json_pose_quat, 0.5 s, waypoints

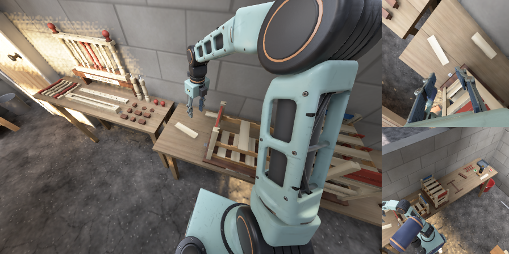R 446 305 230, 0 0 -100, 86 -51 0, 60. Base. Camera -10 161 715, 57 21 -80, 35 -94 0
{"arm": {"position": [0.446, 0.305, 0.230], "rotation": [0.001, -0.869, -0.495, -0.001], "gripper": 0.060}, "base": [0.000, 0.000, 0.000]}

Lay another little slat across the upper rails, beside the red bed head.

{"arm": {"position": [0.457, 0.371, 0.060], "rotation": [0.001, -0.800, -0.600, -0.002]}}
